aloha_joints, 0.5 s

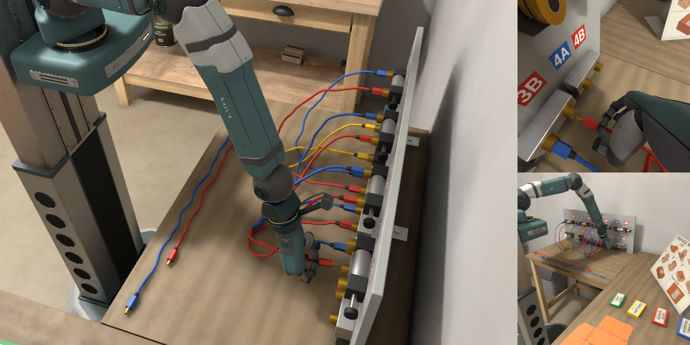R joints 21 70 84 7 84, 646 -185 59, 41 48 -77, -2 -84 -54, 0, tips 18 36 106, 20 53 108, 7 45 62. Torso joints 862. Base. Camera 694 -741 874, -21 67 -71, 95 30 0
[0.363, 1.219, 1.461, 0.114, 1.470, 0.00, 0.018, 0.036, 0.106, 0.020, 0.053, 0.108, 0.007, 0.045, 0.062, 0.862, 0.000, 0.000, 0.000]

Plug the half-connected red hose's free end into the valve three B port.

[0.364, 1.226, 1.434, 0.134, 1.470, 0.00, 0.019, 0.049, 0.099, 0.021, 0.041, 0.100, 0.007, 0.045, 0.062, 0.862, 0.000, 0.000, 0.000]
